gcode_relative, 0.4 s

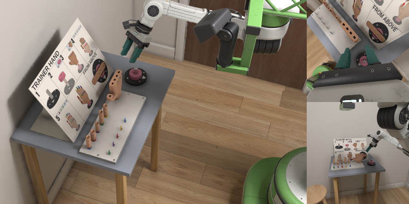R 822 -130 174, 35 43 -83, 79 -61 1, 45. Base. Camera 461 1322 1641, 11 -64 -76, -98 -20 3

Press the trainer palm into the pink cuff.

G91 G1 X20.8 Y53.0 Z9.1 A1.0 B0.0 C16.4 S45.5
